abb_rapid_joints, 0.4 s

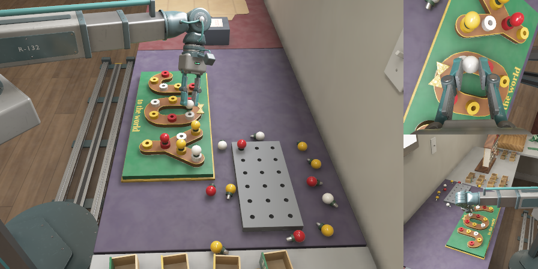R joints 26 86 83 83 -31 -104 78, 499 -346 853, -49 -32 -81, -85 36 38, 24. Torso joints 593. Base. Camera -62 -899 1457, 54 49 -69, 67 -74 0
MoveAbsJ [26.0,85.9,83.1,83.1,-31.1,-104.3,78.0], vmax, fine, tool0;
g_MoveTo 23.8;
Set_torso [592.9];
Set_base [0.0,0.0,0.0];

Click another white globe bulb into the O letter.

MoveAbsJ [26.1,85.4,83.0,83.0,-31.0,-103.8,78.2], vmax, fine, tool0;
g_MoveTo 0.1;
Set_base [0.1,0.1,0.0];
